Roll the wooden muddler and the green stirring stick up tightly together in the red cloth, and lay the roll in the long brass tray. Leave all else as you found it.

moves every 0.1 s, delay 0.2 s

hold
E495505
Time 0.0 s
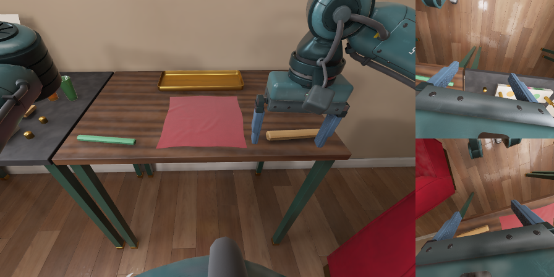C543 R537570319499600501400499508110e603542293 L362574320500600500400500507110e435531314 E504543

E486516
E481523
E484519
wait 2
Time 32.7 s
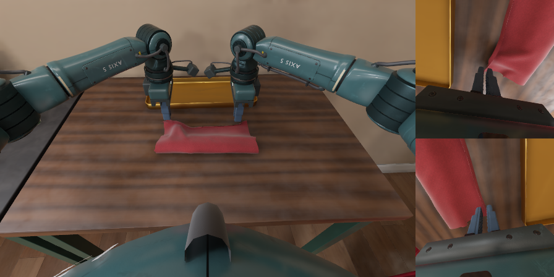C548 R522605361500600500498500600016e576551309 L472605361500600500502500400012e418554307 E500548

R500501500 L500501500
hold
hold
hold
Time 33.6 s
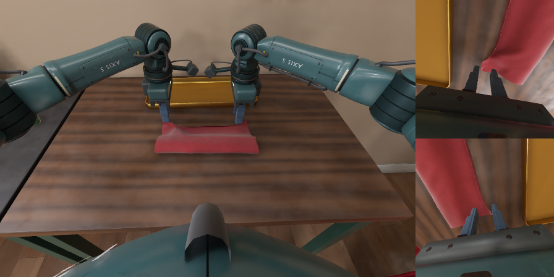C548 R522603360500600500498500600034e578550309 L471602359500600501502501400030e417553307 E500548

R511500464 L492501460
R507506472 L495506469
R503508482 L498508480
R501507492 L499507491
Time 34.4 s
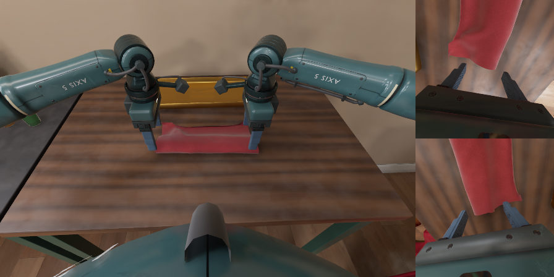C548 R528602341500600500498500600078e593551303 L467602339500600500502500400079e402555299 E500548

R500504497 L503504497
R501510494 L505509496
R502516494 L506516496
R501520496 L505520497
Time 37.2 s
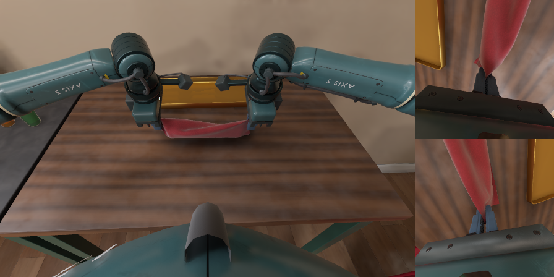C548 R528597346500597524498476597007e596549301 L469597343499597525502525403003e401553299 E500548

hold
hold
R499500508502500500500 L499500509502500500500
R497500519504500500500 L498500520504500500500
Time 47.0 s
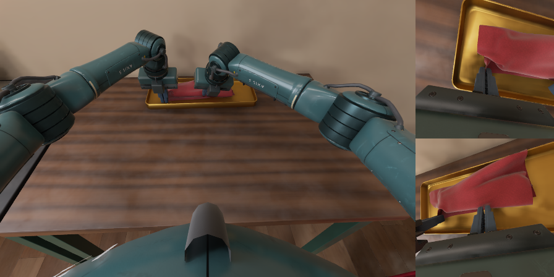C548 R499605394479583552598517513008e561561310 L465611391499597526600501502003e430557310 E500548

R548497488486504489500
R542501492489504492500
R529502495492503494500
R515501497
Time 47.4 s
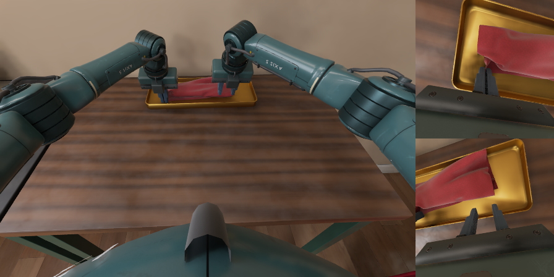C548 R517601388495593536600504504032e567555311 L465611391499597526600501502002e430557310 E500548

R504500499498500499500
hold
hold
R503502508503500500490
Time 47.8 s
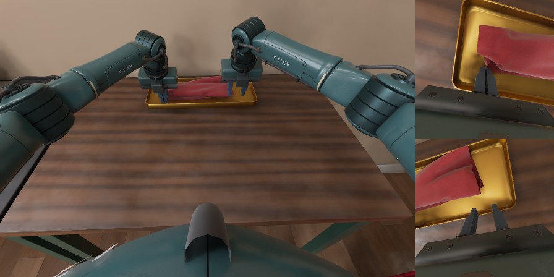C548 R523601387499595531600500502032e569553311 L465611391499597526600501502003e430557310 E500548

R506504516506500500500
R511506527510500500500
R513508535514500500500
R512512531513500500500
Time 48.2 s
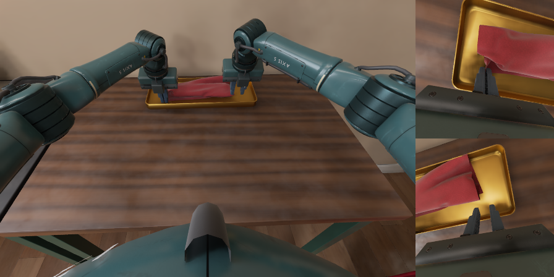C548 R525602392499593537600500502022e569554311 L465611391499597526600501502002e430557310 E500548

R506515521509500500500
R500515511505500500500
R494513504
R489508501
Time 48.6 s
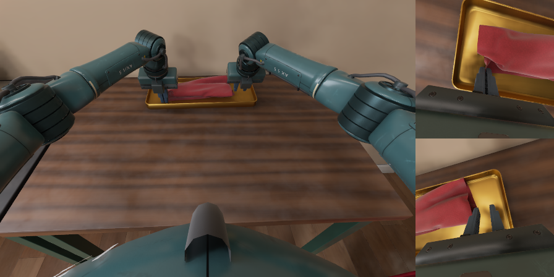C548 R528607403499586551600500502022e567556310 L465611391499597526600501502003e430557310 E500548

R487504500
R491503500
R495506501500500500496
R497506501
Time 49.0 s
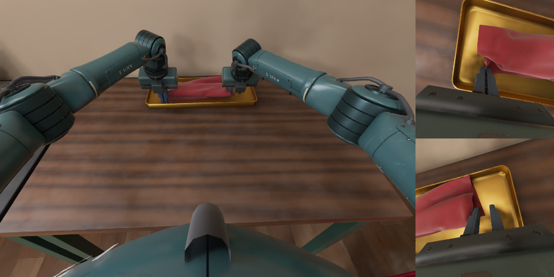C548 R524610403499586552600500502022e564558311 L465611391499597526600501502003e430557310 E500548

R497505500499500500493
R497505500
R499505500499500500496
R498505500
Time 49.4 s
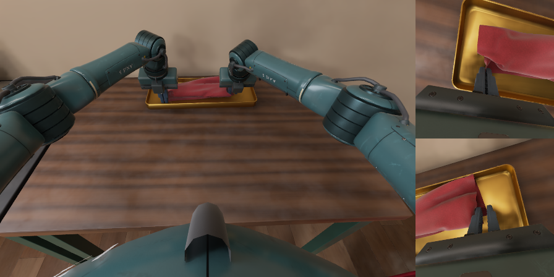C548 R523610403499586552600500502012e562558311 L465611391499597526600501502002e430557310 E500548

R498505500500500500495
hold
R500505500
hold
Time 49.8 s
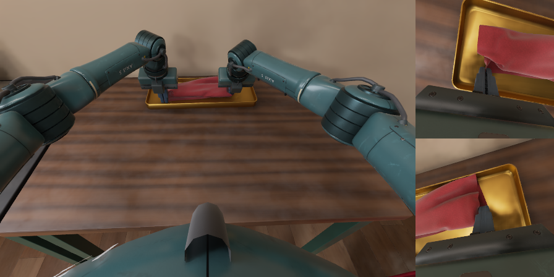C548 R521610403498585552600500503000e561558311 L465611391499597526600501502002e430557310 E500548

hold
R503498497498500499520
R507490494497500499528 L500503500
R512479489495501500500 L500496499499500500500
R516474481491500500500 L499487498
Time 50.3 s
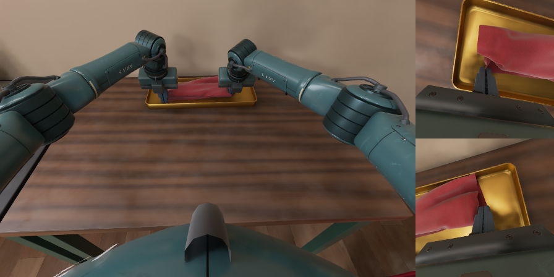C548 R522609402499586551600499503005e562558311 L465611391499597526600501502003e430557310 E500548

R519474473488498499500 L498478495499500499500
R521478467486496499500 L497475492498500499500
R520485465485492498500 L494477486496500500500
R518492465485489498500 L493481479494500500500
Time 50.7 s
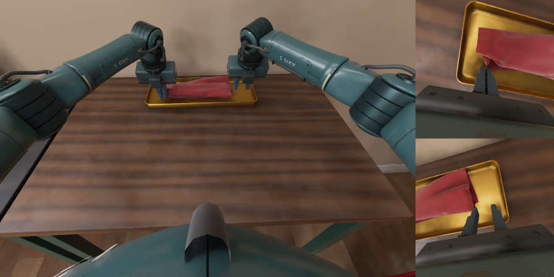C548 R529599393499592539600499504028e571553310 L464605389499597524600500502003e428555310 E500548

R517495465485488497500 L491484475493499500500
R518494465486488497500 L491486474493500500500
R518494465486488497500 L492486474494500500500
R517494467486488498500 L492486474494500499500
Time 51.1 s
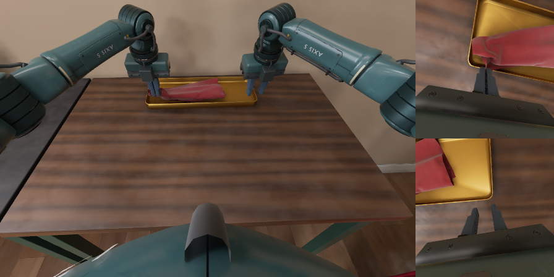C548 R537595378498598519598498520028e581550308 L461596380499599516600501502003e421552308 E500548

R513496474489491498500 L492488477494500499500
R509497482493494499500 L494491481495500500500
R504499491496497499500 L497494489
hold
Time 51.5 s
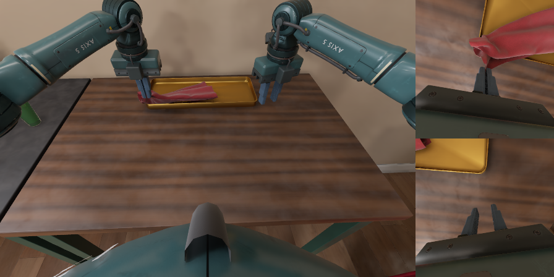C548 R544593366500600502594499534028e588549306 L457591369500600508600500502003e413551306 E500548

L500500500499500500500
hold
hold
hold
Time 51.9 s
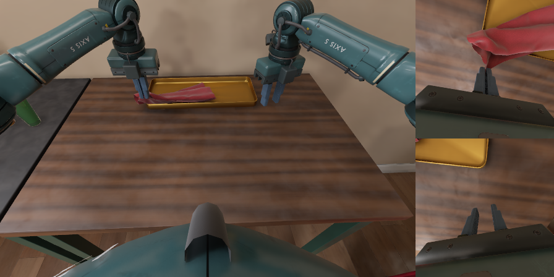C548 R544593364500600500593500536028e589549305 L457590368500600507600500502003e412551305 E500548

R500500500 L499501491499500500500
L498501481
L497501472498500500500
L497501467497500500500
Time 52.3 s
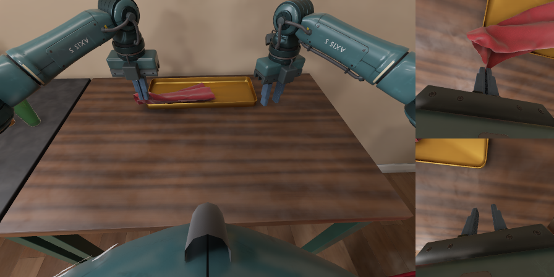C548 R544593364500600500593500536028e589549305 L456590364499600506600500502003e409552304 E500548

L498502465497500500500e478500487
L497503465497500500500e478496487
L497503465497500500500e479493487
L496504464497500500500e479493486
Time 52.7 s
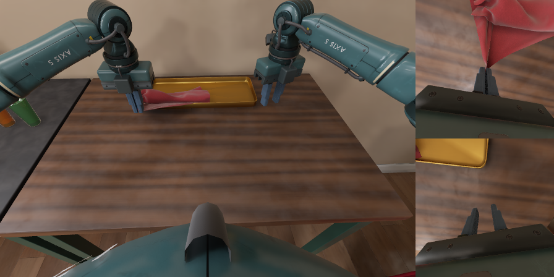C548 R544593364500600500593500536028e589549305 L455591351499600503600500502003e402553300 E500548

L496504466e482499486
L496505469e484504486
L495507470e485503486
L495508471
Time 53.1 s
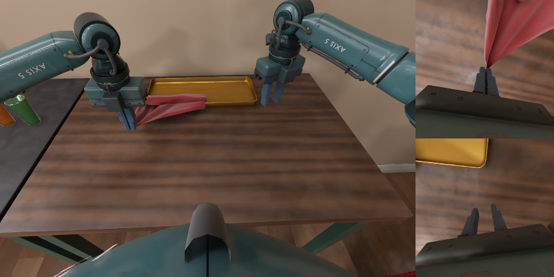C548 R544593364500600500593500536028e589549305 L453593336499600500600501502003e393551294 E500548

L495508470
L495508470499500500500
L494509471
L494510472
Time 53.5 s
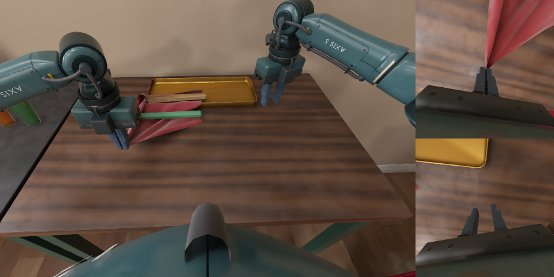C548 R544593364500600500593500536028e589549305 L451596323499600500600501502003e387552287 E500548

L494511471
L493510472
L493511472
L493511473
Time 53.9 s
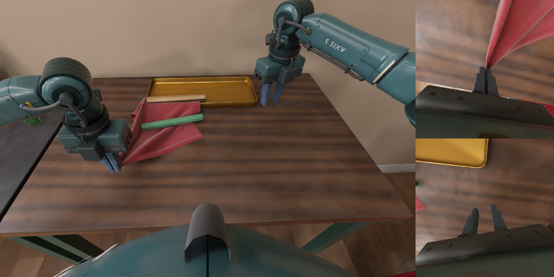C548 R544593364500600500593500536028e589549305 L448601310500600500600500502003e381554280 E500548

L494510476
L495507481
L497504489
hold
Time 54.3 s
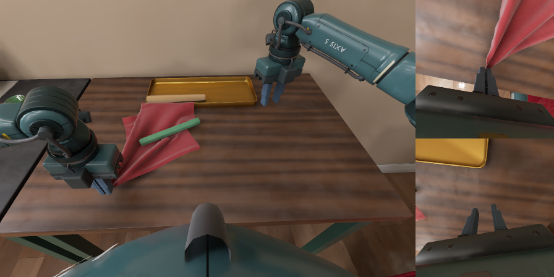C548 R544593364500600500593500536028e589549305 L446605300500600500600500502003e376554272 E500548

hold
hold
hold
hold
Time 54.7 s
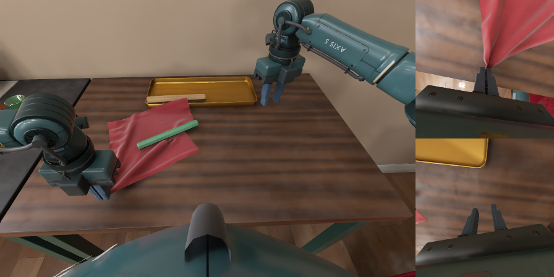C548 R544593364500600500593500536028e589549305 L445606298500600499600500502003e375554270 E500548

R496500498500496500500
R492501495500492500500
R485502492500488500500
R481503490500485500500
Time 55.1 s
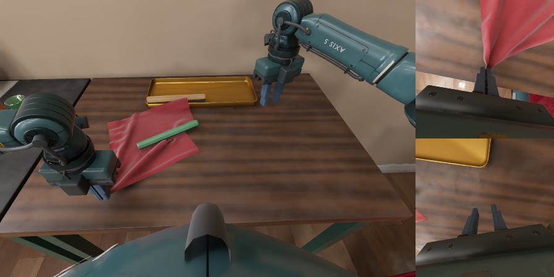C548 R543593364500600500592500540028e589549305 L445605298500600499600500502003e375554270 E500548

R478503488500483500500
R478503488500482500500
R478503488499482500500
R478503488499482500500
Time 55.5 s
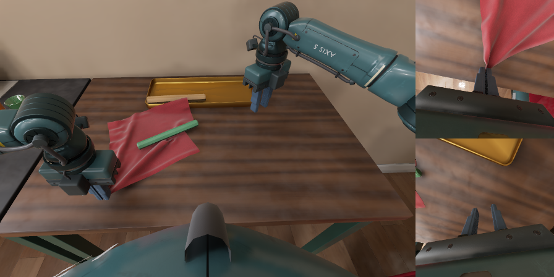C548 R535594359500600500580499559028e587550306 L445605298500600499600500502003e375554270 E500548

R478503488500482501500
R478503488500482501500
R477503488500482500500
R477503488500482500500
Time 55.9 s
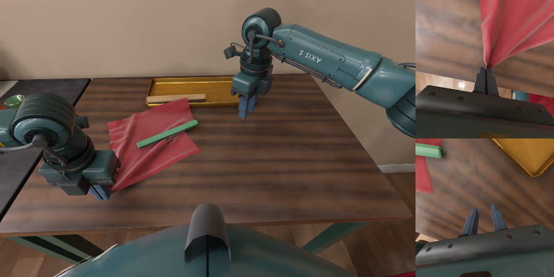C548 R525595354500600500561500579028e583551307 L445605298500600499600500502003e375554270 E500548

R478503488500482500500
R479503488499482500500
R478503488499482500500
R478503488500482500500
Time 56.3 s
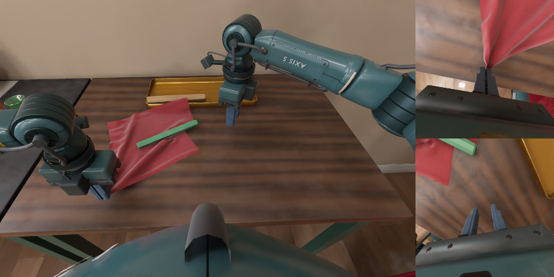C548 R515596349500600500537500593028e579551309 L445605298500600499600500502003e375554270 E500548

R477502487500482500500
R478502488500482500500
R478503488500482501500
R478503488500483501500
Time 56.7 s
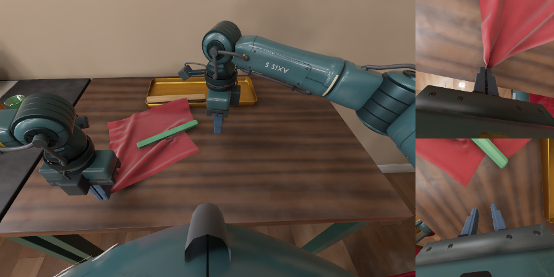C548 R506597343501600500511500599028e573552310 L445605298500600499600500502003e375554270 E500548

R478503488500482500500
R478504489500482500500
R480506490500482500500
R483509490500482500500
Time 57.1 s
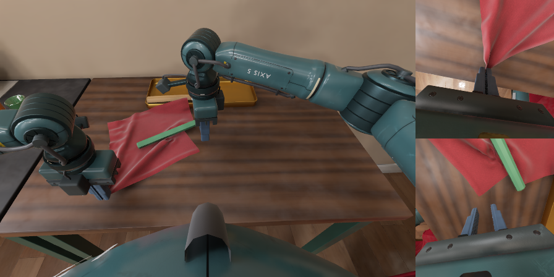C548 R495599338500600500480500598028e565552311 L445605298500600499600500502003e375554270 E500548

R486514492500482500500
R489517493499483500500
R493515496499487500500
R496510498500492500500
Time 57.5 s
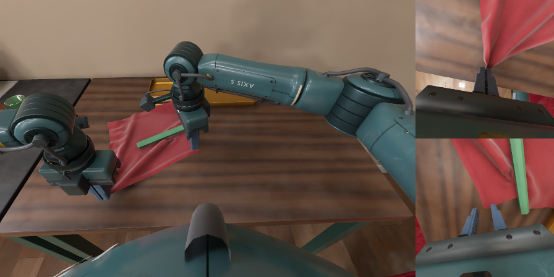C548 R489604334500600500458500591028e561553311 L445605298500600499600500502003e375554270 E500548

R498505499500496501500
R499502499
R500501500500500500500
R500500500
